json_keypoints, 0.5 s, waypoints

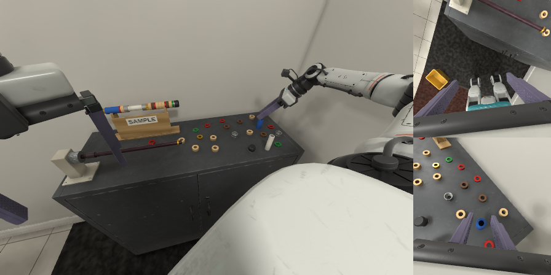R 379 -687 83, 55 17 -82, 29 -96 0, 46. L 373 4 249, 0 0 -100, 0 -100 0, 128. Head -44 40. Camera 131 -59 455, 54 -53 -65, -70 -72 0
{"right": {"points": [313.8, -706.9, 181.1, 369.9, -655.2, 82.7, 389.0, -718.4, 82.6]}, "left": {"points": [372.6, 4.0, 368.9, 372.6, -70.1, 249.0, 372.4, 77.9, 248.8]}, "head": [-0.772, 0.707]}

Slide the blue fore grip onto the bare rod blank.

{"right": {"points": [312.7, -707.0, 127.6, 368.5, -655.2, 29.2, 387.7, -718.3, 29.0]}, "left": {"points": [372.6, 4.1, 369.1, 372.7, -70.0, 249.2, 372.3, 78.0, 249.0]}, "head": [-0.771, 0.706]}
